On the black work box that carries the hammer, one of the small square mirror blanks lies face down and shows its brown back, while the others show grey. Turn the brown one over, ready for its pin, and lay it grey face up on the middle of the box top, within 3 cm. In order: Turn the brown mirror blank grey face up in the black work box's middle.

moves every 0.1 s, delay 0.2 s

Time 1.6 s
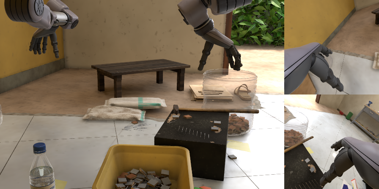C515 R563548519501600509599497514096t515488623i526605624m505606625r484606622l460602603e544490429 L397548602500600510574507433096t515512623i526395624m505394625r484394622l460398603e411499499

hold
Rm500498500
Rm500481499r501490501l500498501
Rm500456485r504458494l505476507
Rm500445462r505437467l511447495
Ri500499500m500460456r503450447l512440467
Rr501479458l507463454
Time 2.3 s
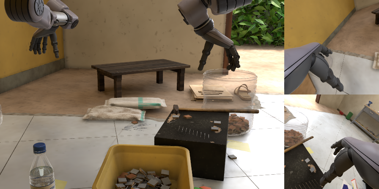C515 R563548519501600509599497514086t515488623i526605624m505572617r487576620l464586609e544490429 L397548602500600510574507433096t515512623i526395624m505394625r484394622l460398603e411499499

Rr500496480l501490466
Ri500501500m500499494r500499493l499502485
Ri500499501m500500495r500500495l500501494
R499500495500501499500t500503501i499492501 L502499499
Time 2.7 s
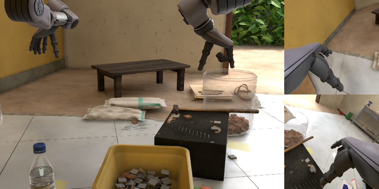C515 R563548519501600509599497514071t515488623i526604624m505543579r489539571l473537564e544490429 L397548602500600510574507433096t515512623i526395624m505394625r484394622l460398603e411499499

R498500487501503498500t500507501i499488501 L504496496
R497502477501505496500t500510501i499488500 L507493493
R497504469501506494500t500511500i499490495 L510492490
R496507462502507493500t500510498i499490491 L513490489
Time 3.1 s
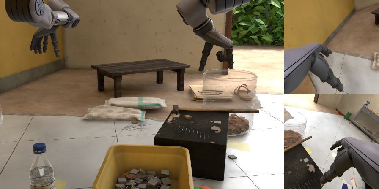C515 R562548516504599510599495512061t515493624i525594626m505544574r489540567l473538560e543489427 L399547601500600510574507433096t515512623i526395624m505394625r484394622l460398603e412499498

R495510458503508492500t500510493i499490487 L514488488
R495514458502509492500t500510489i499491489 L514488488
R494517457502509492500t500510486i499491493 L514487489
R494520458502509492500t500510490i500496497 L514487489
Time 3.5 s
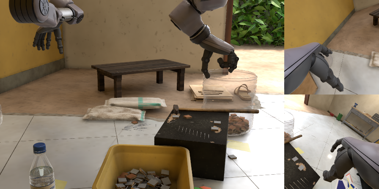C515 R561551500515598512599485500039t515507620i524580614m505544574r489540567l473538560e533484415 L404542596500600510574507433096t515512623i526395624m505394625r484394622l460398603e416500494

R495524457502509491500t500504495i500497499 L515487489
R495527459502508491500t500504499i500498500 L515489488
R495527462502508492500i500499500 L513489489
R496524469502507494500t501507499i500496499m500500499r500500498l500500498 L511491492
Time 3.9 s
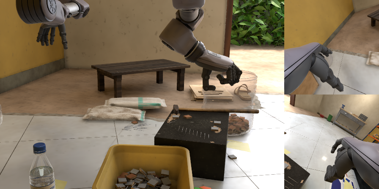C515 R560560482528595512596473487026t515517608i523573609m505544574r489540567l473538560e519479408 L410537591500600510574507433096t515512623i526395624m505394625r484394622l460398603e423499490

R497520476501505496500t500502500i500499500m500500501r500500499l500500499 L509493494
R498513486501503497500t500503499i500497499m500500499 L505496496
R499505494t499499501i500502501m500500501r500500501l500500501
R499501499t500499500 L500500500
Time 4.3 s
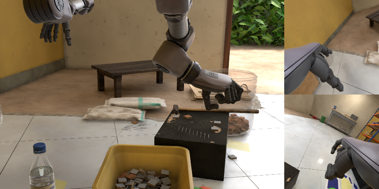C515 R558570470536592512592467479020t516522608i523570609m505543574r489540565l473538559e511478408 L414533588500600510574507433096t515512623i526395624m505394625r484394622l460398603e429498486

hold
hold
hold
B501500501
B506500509
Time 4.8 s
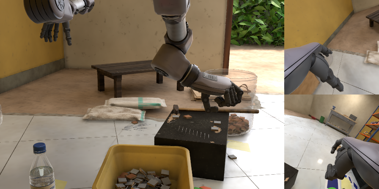C515 R558571469537592512591466478022t516521608i523572610m505543575r489540566l473538560e510479408 L415533588500600510574507433096t515512623i526395624m505394625r484394622l460398603e430498486

B514501523
B524502538
B533503551
L500498506 B540503562
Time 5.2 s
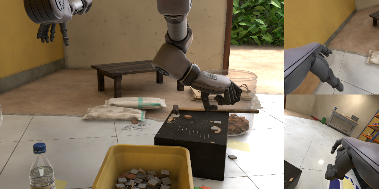C515 R559570475537592514592466482022t516521608i523572610m505543575r489540566l473538560e512479412 L410534588499600509577507437096t515512623i526395624m505394625r484394622l460398603e430498487

B544504569
B545504572
B545505572
B544505570
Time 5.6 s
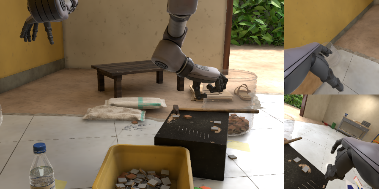C515 R557570512534592521594466499022t516521608i523572610m505543575r489540566l473538560e522479437 L390533594498600510588507452096t515512623i526395624m505394625r484394622l460398603e428498497

B539504562
B534503553
B525501538
B515501524
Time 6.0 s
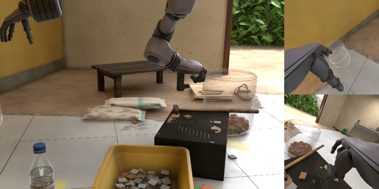C515 R547570547529592527592466518022t516521608i523572610m505543575r489540566l473538560e528479468 L367533595496600509595507471096t515512623i526395624m505394625r484394622l460398603e424498507

hold
hold
hold
hold
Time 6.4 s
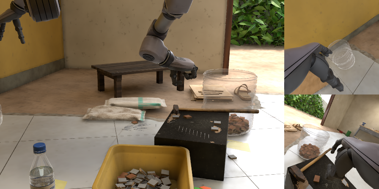C515 R543570557527592528591466523022t516521608i523572610m505543575r489540566l473538560e529479480 L360533594495600509597507476096t515512623i526395624m505394625r484394622l460398603e421498511

hold
hold
R500500500
hold
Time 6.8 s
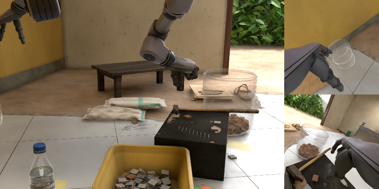C515 R543570556527592529591466523022t516521608i523572610m505543575r489540566l473538560e529479480 L360533594495600508597507476096t515512623i526395624m505394625r484394622l460398603e422498511

hold
hold
hold
R500503501 L500503500
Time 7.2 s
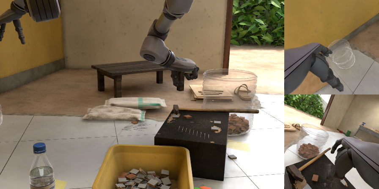C515 R543570556527592528591466523022t516521608i523572610m505543575r489540566l473538560e529479480 L360533593495600508597507476096t515512623i526395624m505394625r484394622l460398603e422498511

R500510500e500509500 L500510500e500509500
R500518499e500518500 L500518500e500518500
R500523499e499523500 L500523500e500522500
R500525500e499523502 L500525500e499522499
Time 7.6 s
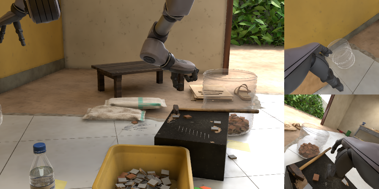C515 R543574556527592528591466523022t516521608i523572610m505543575r489540566l473538560e529480480 L360536594495600508597507476096t515512623i526395624m505394625r484394622l460398603e422499510

R500524501e499522502 L500524500e500521499
R500521500e500521500 L500521500e500521500
R500517500e501519498 L500517500e501521501
R500510500e501514496 L500510500e501517502
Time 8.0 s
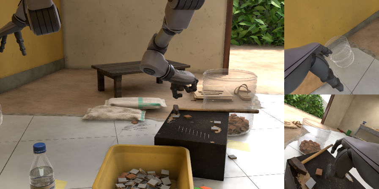C515 R543584556527592529591466523022t516521608i523572610m505543575r489540566l473538560e529490481 L360546594495600508597507476096t515512623i526395624m505394625r484394622l460398603e421509510

hold
R500500500
hold
hold
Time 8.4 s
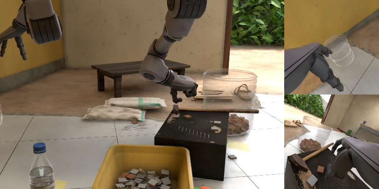C515 R543587556527592529591466523022t516521608i523572610m505543575r489540566l473538560e529496480 L360550594495600508597507476096t515512623i526395624m505394625r484394622l460398603e422515511

R500501500
R502506501
R504511502499499501500
R505517503498498503500
R507521504497498505500
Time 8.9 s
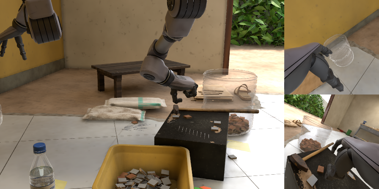C515 R543588556527592528591466523022t516521608i523572610m505543575r489540566l473538560e529496480 L360550594495600508597507476096t515512623i526395624m505394625r484394622l460398603e422515511

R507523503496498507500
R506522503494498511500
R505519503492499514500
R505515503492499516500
